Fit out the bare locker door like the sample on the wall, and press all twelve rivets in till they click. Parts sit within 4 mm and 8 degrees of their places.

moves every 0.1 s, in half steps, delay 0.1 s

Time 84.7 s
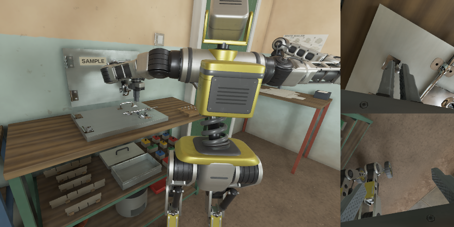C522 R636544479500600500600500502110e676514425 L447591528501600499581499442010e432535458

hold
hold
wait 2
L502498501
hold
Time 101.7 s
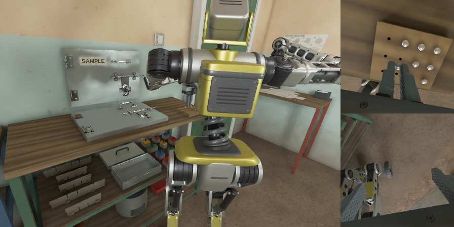C522 R636544479500600500600500502110e676514425 L534589525500600501577500564010e476546483

L381484469e386474463
L375500468e389482449
L376508467
L378510468
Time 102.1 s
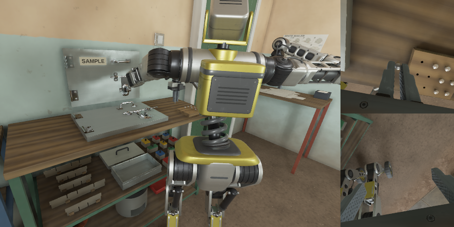C522 R636544479500600500600500502110e676514425 L510584519500600501577499564010e453542476

L377510469
L380514471
L391518472
L420524480
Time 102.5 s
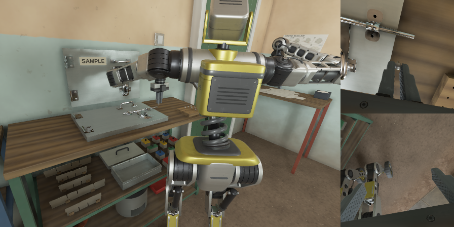C522 R636544479500600500600500502110e676514425 L484587513500600500577499564010e435540460

L453528487
L478520495
L494508499
hold
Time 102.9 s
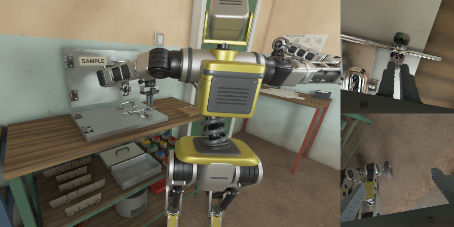C522 R636544479500600500600500502110e676514425 L472592510500600500577500564010e429538451

hold
L500500500
L500502500
L498508499
L498514499
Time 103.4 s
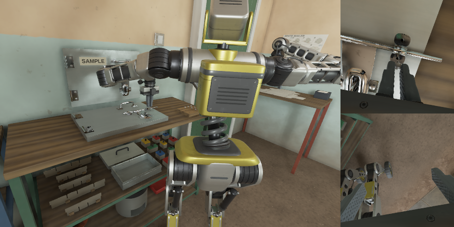C522 R636544479500600500600500502110e676514425 L472592510500600500577500564010e429538451

L498524499
L500530500
L500524500
L502510501500500500510
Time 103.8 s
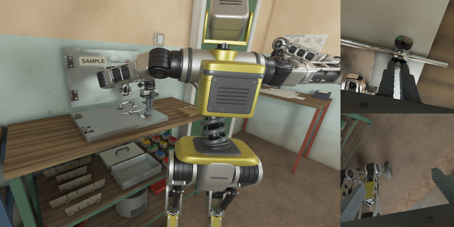C522 R636544479500600500600500502110e676514425 L471597509500600500577500564010e429540451

L500502500500500500508
L500500500
hold
hold
L500492500
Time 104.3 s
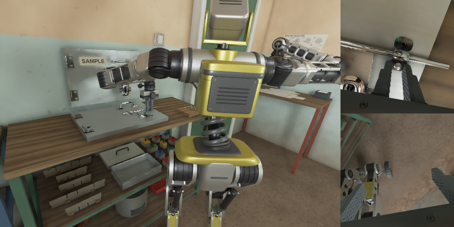C522 R636544479500600500600500502110e676514425 L471598509500600500577500564018e429540451

L500484500
L500486500
hold
hold
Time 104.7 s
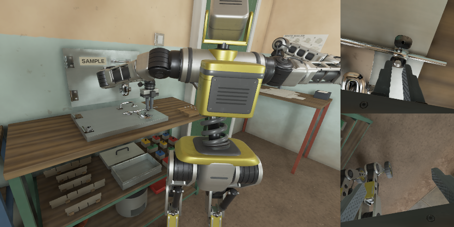C522 R636544479500600500600500502110e676514425 L472595509500600500577500564018e429540451

L500500500500500500482
hold
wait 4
L500502500
L500510500
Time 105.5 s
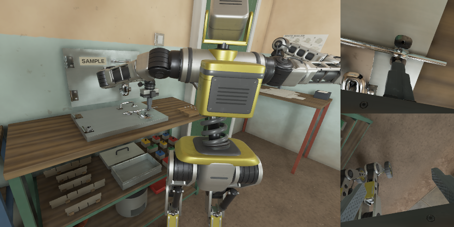C522 R636544479500600500600500502110e676514425 L472595509500600500577500564000e429540451

L500520500
L500524500
L500528500
L500530500
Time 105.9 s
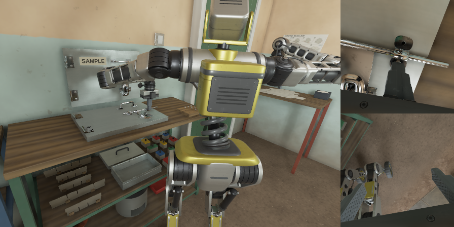C522 R636544479500600500600500502110e676514425 L471597509500600501577500564000e429540451

hold
hold
L500514500
L502498501
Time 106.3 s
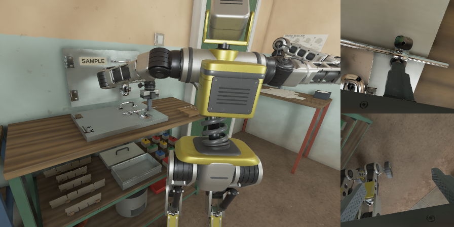C522 R636544479500600500600500502110e676514425 L472597509500600501577499564000e429540451

L513480505e503490513
L534464508
L572468516
L609482524500500500518
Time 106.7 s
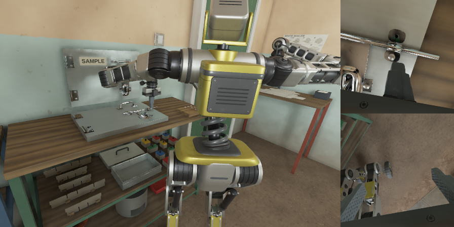C522 R636544479500600500600500502110e676514425 L476592511500600500577500564000e430539453

L627494528
L631496528
L633496529
L631498528e601506566
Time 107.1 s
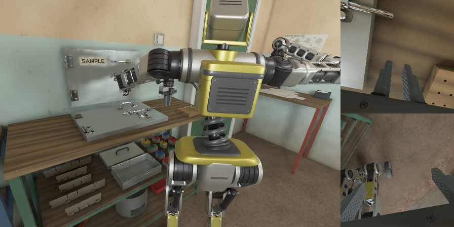C522 R636544479500600500600500502110e676514425 L503591516500600500577500564018e446544469

L631498528
L631498528
L630500527
L619504526
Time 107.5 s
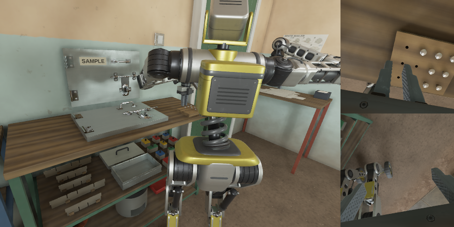C522 R636544479500600500600500502110e676514425 L531590522500600500577500564018e469545482

L587516519
L553526511
L524522505
hold
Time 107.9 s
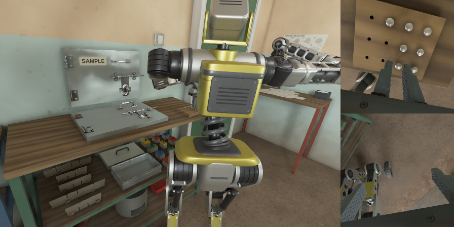C522 R636544479500600500600500502110e676514425 L548594526500600500577501564018e488545485

hold
hold
L497510501
L497520501
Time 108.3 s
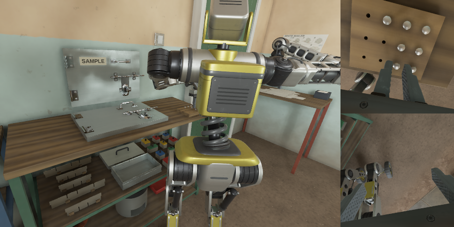C522 R636544479500600500600500502110e676514425 L548595526500600500577500564018e489545485

L497518501
L500508500
L500502500
L500500500500500500482
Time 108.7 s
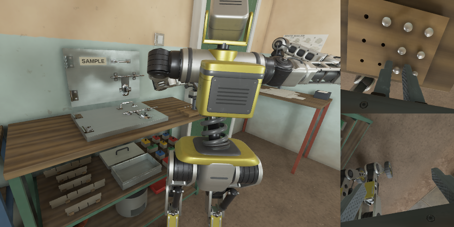C522 R636544479500600500600500502110e676514425 L548597526500600500577500564018e489546485

L500500500
hold
hold
L500496500
L498474499e493484505
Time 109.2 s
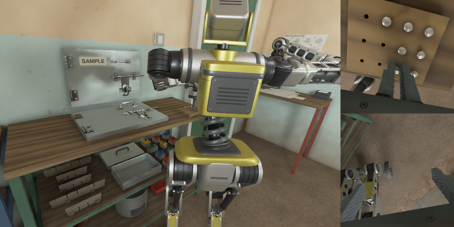C522 R636544479500600500600500502110e676514425 L548597526500600500577500564010e489546485

L487450498
L453438496
L416440494
L389458489
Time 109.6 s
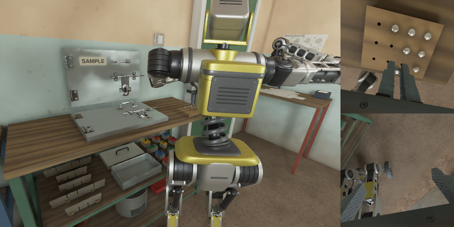C522 R636544479500600500600500502110e676514425 L541587525500600501577500564010e484543486

L377480487
L370498486e392498461
L369506488e395492454
L369510488
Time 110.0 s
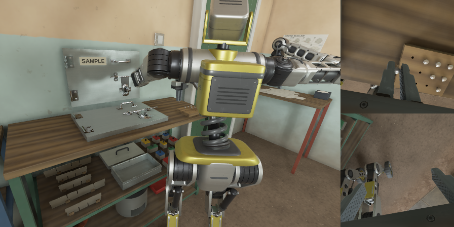C522 R636544479500600500600500502110e676514425 L515583523500600500577500564010e462542480

L370512486
L370512486
L372512487
L374514488
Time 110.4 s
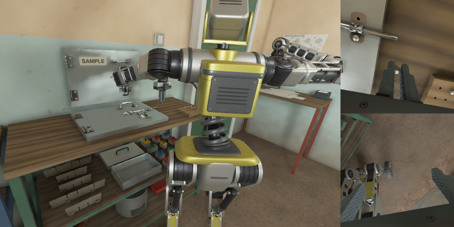C522 R636544479500600500600500502110e676514425 L487586520500600500577500564010e442541468

L383516488
L414524493
L449530495
L479522498
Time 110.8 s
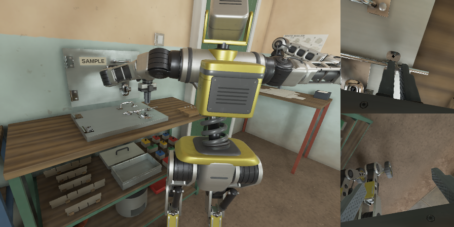C522 R636544479500600500600500502110e676514425 L466590518500600500577500564010e431538456

hold
L500502500
hold
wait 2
L502512501
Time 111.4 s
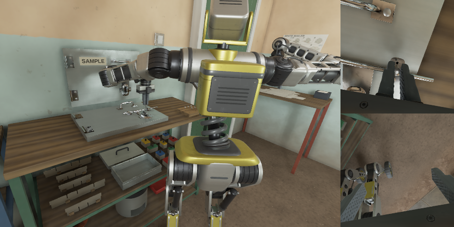C522 R636544479500600500600500502110e676514425 L464592518500600500577500564010e430539454

L502522501
L502526501
L499522502
L499516502
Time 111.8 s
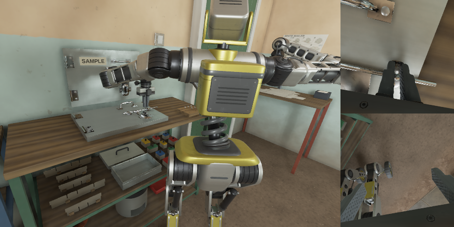C522 R636544479500600500600500502110e676514425 L464596518500600500577500564010e431540454

L500508500500500500510
L500502500500500500508
hold
hold
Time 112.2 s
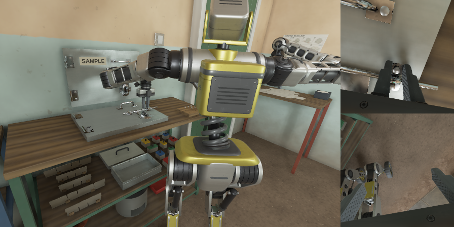C522 R636544479500600500600500502110e676514425 L464598518500600500577500564018e431541454

hold
L500492500
L500484500
L500486500
hold
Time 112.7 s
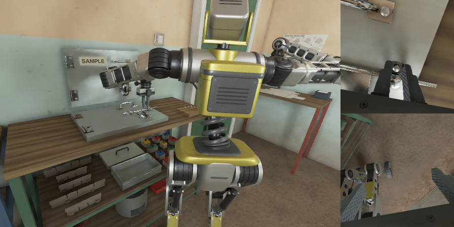C522 R636544479500600500600500502110e676514425 L464596518500600500577500564018e431540454

hold
L500500500500500500482
hold
hold
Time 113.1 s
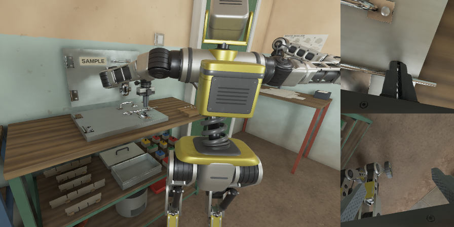C522 R636544479500600500600500502110e676514425 L464595518500600500577500564000e431540454

hold
L500502500
L500510500
L500518500
L500524500e500500500
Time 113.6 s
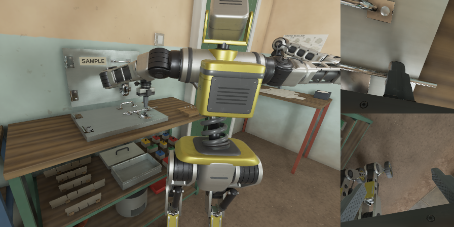C522 R636544479500600500600500502110e676514425 L464597518500600500577500564000e431540454

L500530500
L500532500
hold
hold
L500514500
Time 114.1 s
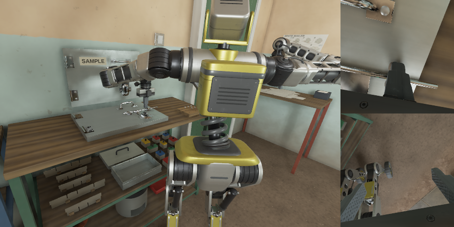C522 R636544479500600500600500502110e676514425 L464597518500600500577500564000e431540454

L502498501
L510480503
L528466507
L563468514
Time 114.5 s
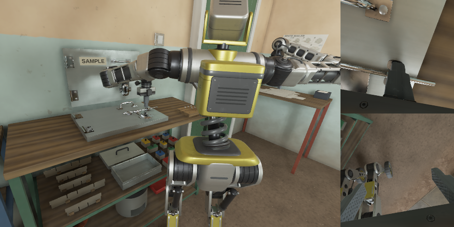C522 R636544479500600500600500502110e676514425 L466595519500600500577500564000e431540455

L594482523500500500518
L614492526
L619496526
L621496527
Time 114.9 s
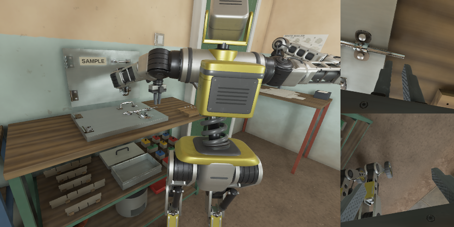C522 R636544479500600500600500502110e676514425 L486591523500600500577500564018e440542465

L621496527e582504559
L619498526e587500555
L619498526e592498549
L615500524
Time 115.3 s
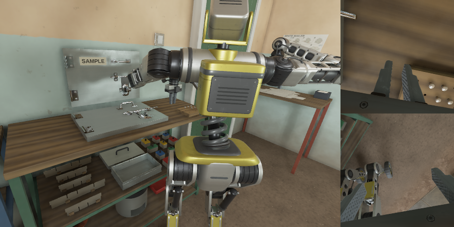C522 R636544479500600500600500502110e676514425 L512590529500600499577501564018e458543478

L605504523
L576518518
L544526511
L518520505
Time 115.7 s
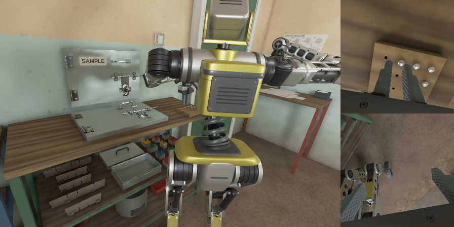C522 R636544479500600500600500502110e676514425 L531593533500600499577501564018e477543485

hold
hold
hold
L498512499
L498522499
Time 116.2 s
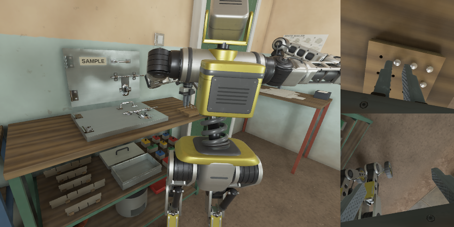C522 R636544479500600500600500502110e676514425 L532594533500600500577500564018e479544485

L498518499
L500508500
hold
L500502500500500500482
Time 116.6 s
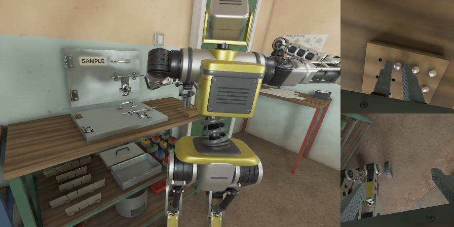C522 R636544479500600500600500502110e676514425 L532597533500600500577500564018e479545484

hold
hold
hold
L500496500
L498474499
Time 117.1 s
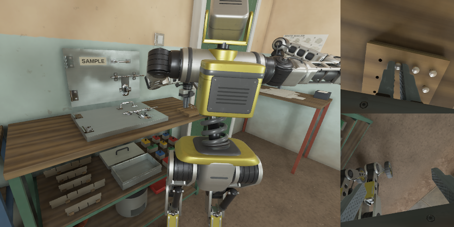C522 R636544479500600500600500502110e676514425 L532598533500600500577500564010e479545484

L489450495
L459438479
L426440460e414484484
L401458448
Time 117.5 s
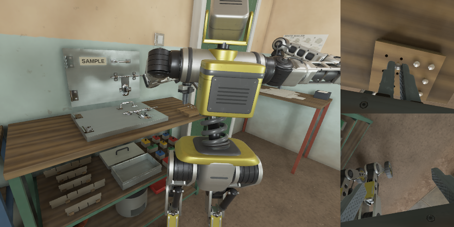C522 R636544479500600500600500502110e676514425 L529589531500600500577500564010e475543484

L388480442
L385496440
L383504439
L383510439
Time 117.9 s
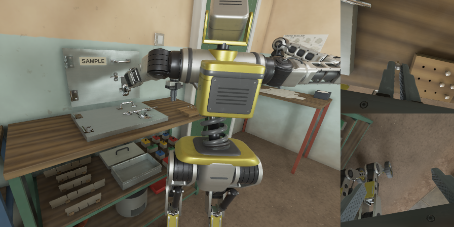C522 R636544479500600500600500502110e676514425 L506583520500600500577499564010e452543474

L383510439
L383510439e411470401
L385510440e421456400
L385510440e432454394
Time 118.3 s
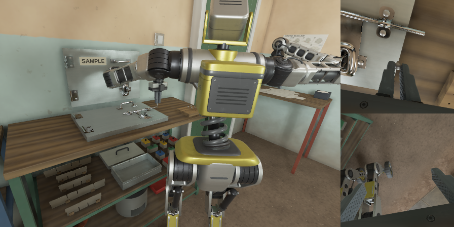C522 R636544479500600500600500502110e676514425 L481585507500600500577500564010e431539455

L387510441e445446396
L388510442
L397514446500500500500
L424522460
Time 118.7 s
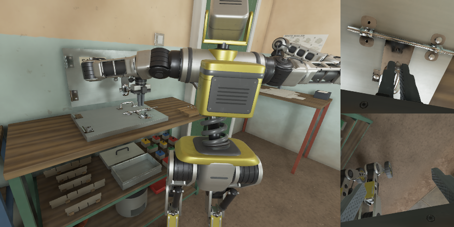C522 R636544479500600500600500502110e676514425 L457587494500600500577500564010e419528433

L454528477
L479522489
hold
hold
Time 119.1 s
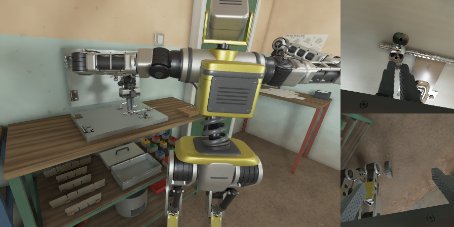C522 R636544479500600500600500502110e676514425 L446592488501600500577500564010e417521424

hold
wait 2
L501500503
hold
hold
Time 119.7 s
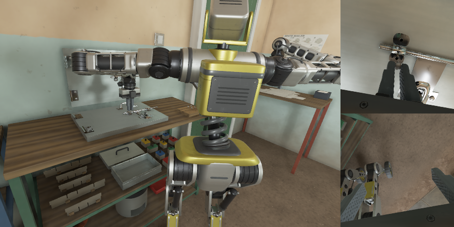C522 R636544479500600500600500502110e676514425 L446592488500600500577500564010e417521424

hold
L498506499
L497512496
L497524496
L498530499
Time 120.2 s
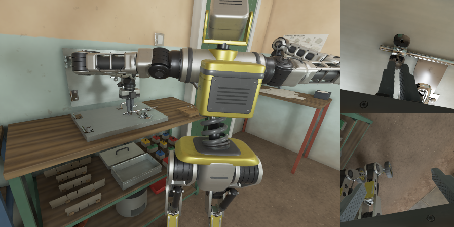C522 R636544479500600500600500502110e676514425 L445594488500600500577500564010e417521424

L500524500
L502510501500500500510
L500502500500500500508
hold
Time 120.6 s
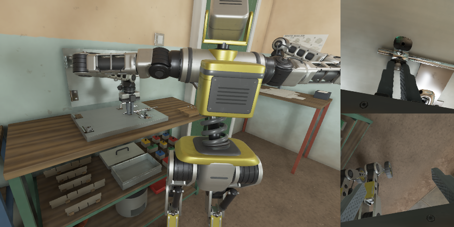C522 R636544479500600500600500502110e676514425 L445598488500600500577500564019e417523425

hold
hold
L500492500
L500484500
L500486500
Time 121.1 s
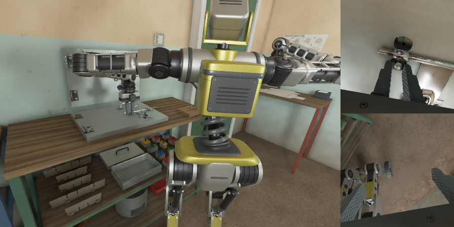C522 R636544479500600500600500502110e676514425 L445597488500600500577500564018e417523425

hold
hold
L500500500500500500482
hold
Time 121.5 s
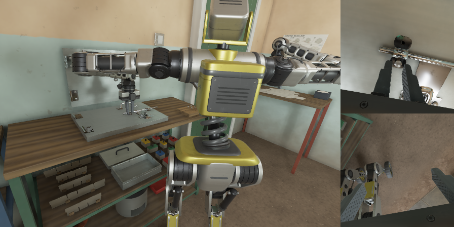C522 R636544479500600500600500502110e676514425 L445595488500600500577500564016e417522424

hold
hold
L500502500
L500510500
L500520500
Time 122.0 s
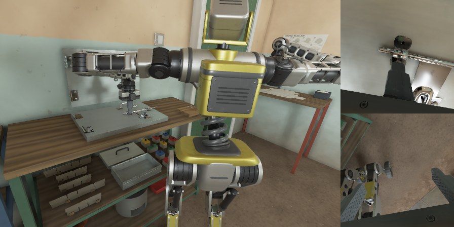C522 R636544479500600500600500502110e676514425 L445596488500600500577500564000e417522424

L500526500
L500530500
L501532498
hold
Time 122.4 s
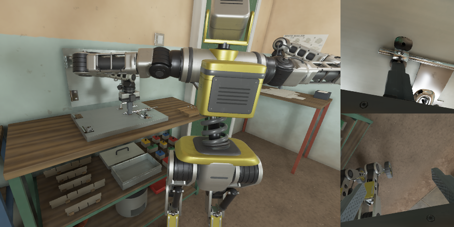C522 R636544479500600500600500502110e676513425 L445597488500600501577500564000e417523425

hold
L500514500
L504498502
L514480507
L533464514
